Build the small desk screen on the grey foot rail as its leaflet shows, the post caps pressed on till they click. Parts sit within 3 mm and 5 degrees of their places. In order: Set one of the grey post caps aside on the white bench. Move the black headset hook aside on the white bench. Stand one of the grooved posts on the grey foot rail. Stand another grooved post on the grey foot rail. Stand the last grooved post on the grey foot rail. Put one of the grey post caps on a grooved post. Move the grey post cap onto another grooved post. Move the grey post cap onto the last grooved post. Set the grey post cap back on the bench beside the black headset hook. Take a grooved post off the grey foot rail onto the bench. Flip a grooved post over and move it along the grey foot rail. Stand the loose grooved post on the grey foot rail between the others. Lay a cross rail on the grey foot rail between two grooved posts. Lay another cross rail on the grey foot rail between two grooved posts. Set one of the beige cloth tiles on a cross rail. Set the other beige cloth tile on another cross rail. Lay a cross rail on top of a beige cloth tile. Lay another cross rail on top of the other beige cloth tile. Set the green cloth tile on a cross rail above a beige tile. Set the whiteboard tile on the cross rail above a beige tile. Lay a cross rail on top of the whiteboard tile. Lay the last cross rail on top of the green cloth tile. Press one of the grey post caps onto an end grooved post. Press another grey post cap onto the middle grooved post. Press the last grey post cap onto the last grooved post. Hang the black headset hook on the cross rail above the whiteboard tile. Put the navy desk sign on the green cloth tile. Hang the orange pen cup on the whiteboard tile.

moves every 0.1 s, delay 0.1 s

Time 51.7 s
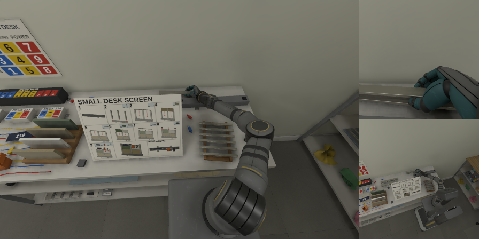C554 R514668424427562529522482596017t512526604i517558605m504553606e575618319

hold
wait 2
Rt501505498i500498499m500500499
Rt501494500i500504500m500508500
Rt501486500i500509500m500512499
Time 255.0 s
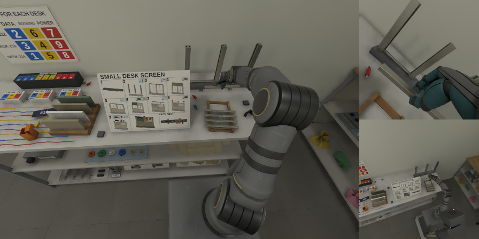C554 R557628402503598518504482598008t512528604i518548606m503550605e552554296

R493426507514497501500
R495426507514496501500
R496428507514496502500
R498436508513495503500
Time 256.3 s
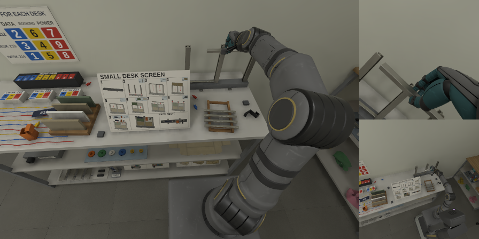C554 R554588408496590543499456590008t513528605i518548606m503549605e555551287

B515485500
B526474500
B535465500
B541459500
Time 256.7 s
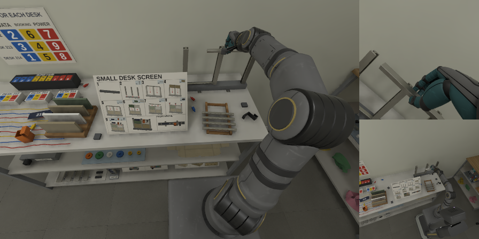C554 R555588409496590544499456590008t513528605i518548606m503549605e557551290

B543457500
B542459500
B537464500
B529471500
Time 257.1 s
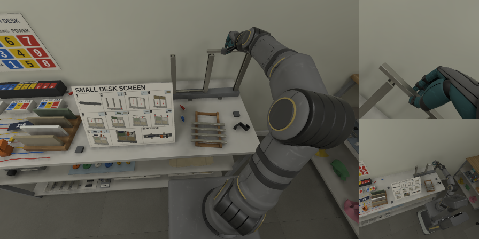C554 R554588408496590543499457590008t513528604i518548606m503549605e556551288

B519481500
hold
hold
hold
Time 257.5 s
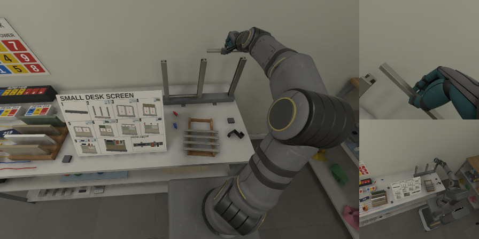C554 R554588408495590543499457590008t513528605i518548606m503549605e554551286

hold
hold
hold
hold
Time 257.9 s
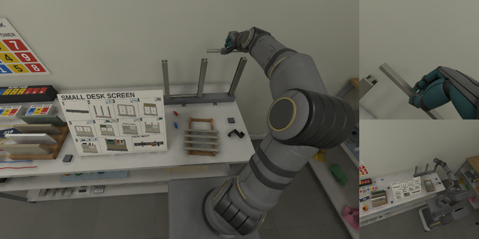C554 R554588408496590543499456590008t513528605i518548606m503549605e555551286

R501503508501498502500
R503507515502497504500
R504514519501497505500
R505519518
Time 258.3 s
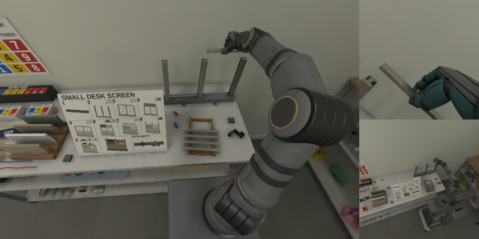C554 R555590411492589544498455589008t513528605i518548606m503549605e558553290

R503516512500499503500
hold
hold
hold
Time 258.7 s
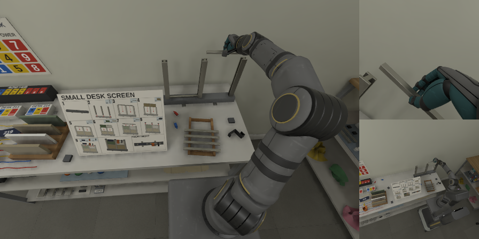C554 R555594414490589544498455590008t513528605i518548606m503549605e560555293

hold
R501507500501499502500
R502513500501498503500
R502516499501498503500
R502515499
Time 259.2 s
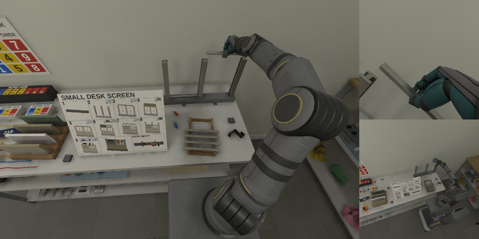C554 R555596414488589545498455589008t513528605i518548606m503549605e563556293

R503510500
R504507500
R504507501500500497500
R502507500500500494500
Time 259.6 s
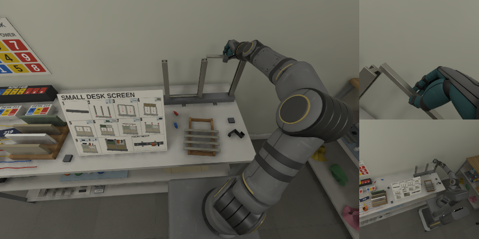C554 R556600414486588545498454589008t513528605i518548606m503549605e565557293

R499506498501500493500
R499504495500500495500
R499502495498500497500
R500501497494500498500
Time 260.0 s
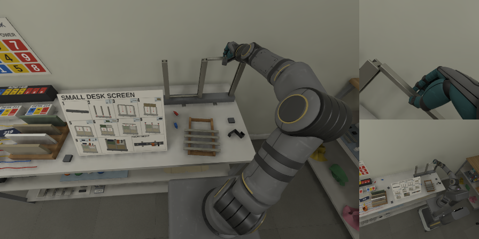C554 R556601414492589545495454589008t513528604i518548606m503549605e563556292

R499501500490500499500
R499501502486500499500
R499501503484500499500
R500500504483500499500
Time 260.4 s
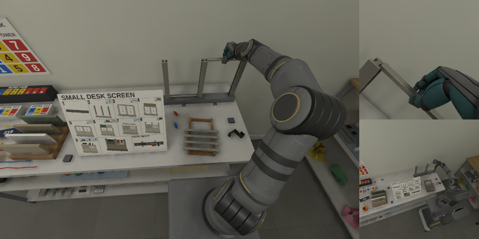C554 R556601413493592538494462592008t513528604i518548606m503549605e561556294

R500500504482500499500
R500500504482500499500
R500500504483500498500
R500500504484500498500
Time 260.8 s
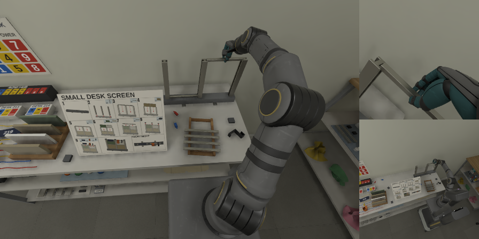C554 R556602414494598518494482598008t513528605i518548606m503549605e557561303

R500501504488501498500
R500503504491501499500
R500503503
hold
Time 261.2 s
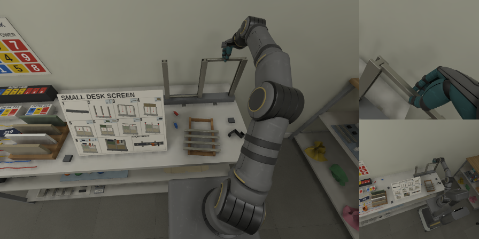C554 R556603414495600505494495600008t513528605i518548606m503549605e556566309

hold
hold
hold
R500506500
R500514500
